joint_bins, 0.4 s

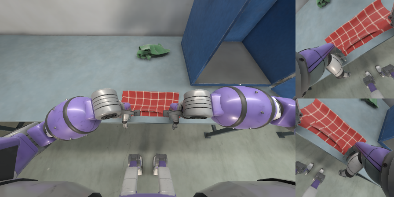R joints 71 53 -84 142 41 -92 87, 261 -119 853, -43 1 -90, 90 0 -43, 40, tips 15 19 124, 21 74 125, 4 74 125, -12 74 122. L joints 44 40 -56 141 31 -108 71, 264 98 854, -43 0 -90, -90 0 43, 40, tips 15 -19 125, 21 -74 125, 4 -74 125, -13 -75 122. Torso joints 454. Base. Head 0 62. Camera 140 0 1321, 47 0 -88, 0 -100 0

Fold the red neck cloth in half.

130 129 130 131 132 126 128 106 128 128 128 128 128 128 128 128 128 128 128 128 135 128 126 130 136 124 133 107 128 128 128 128 128 128 128 128 128 128 128 128 128 128 128 128 128 128
